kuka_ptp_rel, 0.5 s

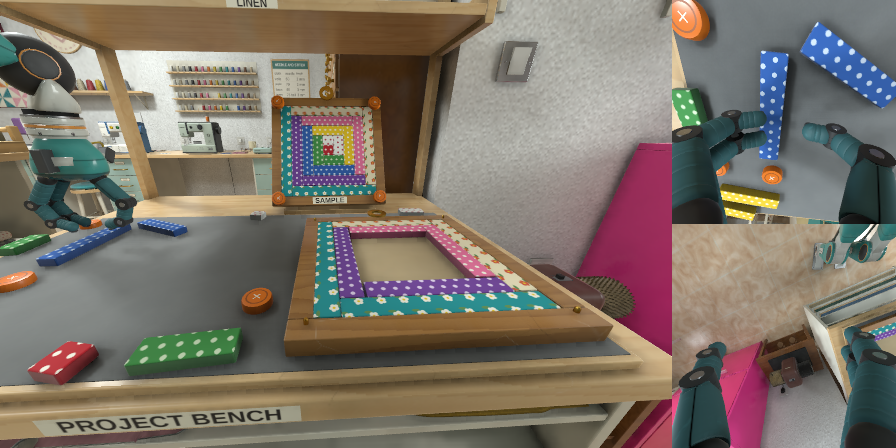R joints 97 126 -43 118 126 -109 -61, 294 -418 335, 0 0 -100, 0 100 0, 126, tips 0 -75 146, 12 74 147, -12 74 147. L joints 85 108 -85 102 -80 65 -54, 400 529 43, -2 4 -100, 40 -92 -4, 35, tips 0 27 130, 12 -25 130, -12 -25 130. Torso joints 409. Base. Head 18 22. Camera 187 28 195, 88 28 -37, 30 -95 0

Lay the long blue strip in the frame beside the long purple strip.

R: PTP_REL {A1 0.03, A2 0.03, A3 0.05, A4 0.06, A5 0.05, A6 -0.02, A7 0.06}
L: PTP_REL {A1 -1.17, A2 0.73, A3 -0.63, A4 -1.47, A5 1.14, A6 -1.52, A7 -5.41}
L: GRIP(35.1)
